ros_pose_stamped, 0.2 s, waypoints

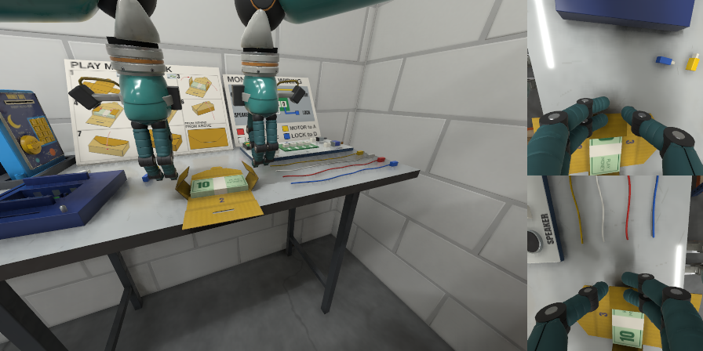R 518 -151 59, 18 -3 -98, -98 2 -18, 16, tips 0 -17 146, 12 16 147, -12 17 147. L 522 22 55, 18 2 -98, 98 -8 18, 14, tips 0 16 145, 12 -15 146, -12 -16 147. Base. Camera 186 -34 171, 85 -33 -41, -36 -93 0
right_pose: {position: {x: 0.5177, y: -0.1509, z: 0.0587}, orientation: {x: -0.694, y: 0.714, z: -0.074, w: 0.053}}
right_gripper: {position: 0.0160}
right_thumb: {thumb_x: 0.0000, thumb_y: -0.0167, thumb_z: 0.1456}
right_index: {index_x: 0.0115, index_y: 0.0158, index_z: 0.1471}
right_middle: {middle_x: -0.0115, middle_y: 0.0171, middle_z: 0.1472}
left_pose: {position: {x: 0.5216, y: 0.0220, z: 0.0546}, orientation: {x: 0.730, y: 0.678, z: 0.070, w: 0.055}}
left_gripper: {position: 0.0143}
left_thumb: {thumb_x: 0.0000, thumb_y: 0.0161, thumb_z: 0.1454}
left_index: {index_x: 0.0115, index_y: -0.0147, index_z: 0.1463}
left_middle: {middle_x: -0.0115, middle_y: -0.0159, middle_z: 0.1470}
base: {forward: 0.0000, left: 0.0000, turn_left: 0.000}

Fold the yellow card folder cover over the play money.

right_pose: {position: {x: 0.5211, y: -0.1408, z: 0.0757}, orientation: {x: -0.773, y: 0.629, z: -0.046, w: 0.066}}
right_gripper: {position: 0.0481}
right_thumb: {thumb_x: 0.0000, thumb_y: -0.0367, thumb_z: 0.1456}
right_index: {index_x: 0.0115, index_y: 0.0358, index_z: 0.1470}
right_middle: {middle_x: -0.0115, middle_y: 0.0362, middle_z: 0.1471}
left_pose: {position: {x: 0.4973, y: 0.0276, z: 0.0616}, orientation: {x: 0.812, y: 0.577, z: 0.061, w: 0.069}}
left_gripper: {position: 0.0140}
left_thumb: {thumb_x: 0.0000, thumb_y: 0.0158, thumb_z: 0.1456}
left_index: {index_x: 0.0115, index_y: -0.0150, index_z: 0.1464}
left_middle: {middle_x: -0.0115, middle_y: -0.0148, middle_z: 0.1469}
base: {forward: -0.0001, left: 0.0001, turn_left: 0.000}
